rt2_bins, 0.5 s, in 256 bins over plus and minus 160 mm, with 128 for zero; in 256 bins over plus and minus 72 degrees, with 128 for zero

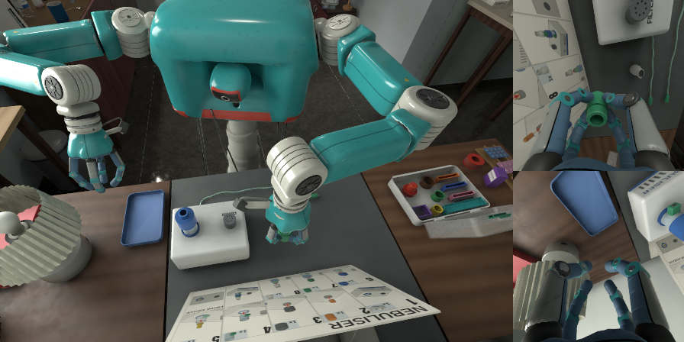R 437 -260 217, 42 2 -91, 82 43 39, 29, tips 0 -21 123, 22 0 123, 0 21 123, -22 0 123. L 506 155 189, 1 1 -100, -66 -75 -1, 22, tips 0 16 122, 18 0 122, 0 -20 123, -18 0 122. Base. Camera 738 112 696, -60 -4 -80, -8 100 0

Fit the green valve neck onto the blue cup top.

0 128 128 128 128 128 128 195 128 128 128 128 128 128 128 128 128 128 128 128 116 39 149 128 128 128 240 128 128 128 128 128 129 128 128 127 128 128 129 128 128 128
